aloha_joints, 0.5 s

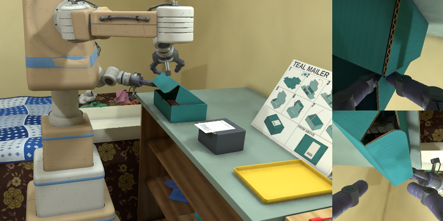R joints 99 48 -98 133 -38 -15 3, 376 -79 1021, 35 67 -65, -93 32 -17, 50, tips 0 -33 146, 0 33 146. L joints 32 39 -100 111 58 -17 -46, 421 99 909, 86 -50 -8, 47 85 -23, 0, tips 0 6 145, 0 -8 147. Torso joints 504. Base. Camera -78 -1314 1336, 33 88 -34, 94 -33 5
[0.565, 0.673, -1.744, 1.940, 1.009, -0.295, -0.808, 0.00, 0.000, 0.006, 0.145, 0.000, -0.008, 0.147, 1.720, 0.846, -1.707, 2.326, -0.671, -0.266, 0.052, 0.39, 0.000, -0.033, 0.146, 0.000, 0.033, 0.146, 0.504, 0.000, 0.000, 0.000]

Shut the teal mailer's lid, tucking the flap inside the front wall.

[0.567, 0.675, -1.745, 1.945, 1.007, -0.295, -0.808, 0.00, 0.000, -0.004, 0.141, 0.000, 0.019, 0.130, 1.896, 0.143, -1.757, 1.837, -0.955, -0.122, 0.112, 0.39, 0.000, -0.034, 0.146, 0.000, 0.033, 0.146, 0.503, 0.000, 0.000, 0.000]
